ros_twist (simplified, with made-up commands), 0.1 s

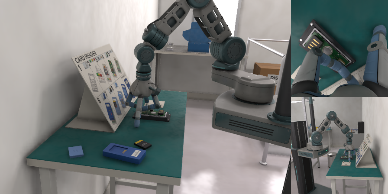R 457 163 10, 4 -6 -100, 92 39 1, 0, tips 0 -6 124, 120 0 142, 0 8 124, -119 0 143. Base. Camera -95 1029 429, 50 -81 -32, -84 -54 3

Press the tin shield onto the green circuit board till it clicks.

twist: {linear: {x: 0.000, y: 0.000, z: -0.027}, angular: {x: 0.00, y: 0.00, z: 0.00}}
gripper: {position: 0.000}
thumb: {thumb_x: 0.000, thumb_y: 0.000, thumb_z: 0.000}
index: {index_x: 0.000, index_y: 0.000, index_z: 0.000}
middle: {middle_x: 0.000, middle_y: 0.000, middle_z: 0.000}
ring: {ring_x: 0.000, ring_y: 0.000, ring_z: 0.000}
cmd_vel: {linear: {x: 0.000, y: 0.000}, angular: {z: 0.00}}
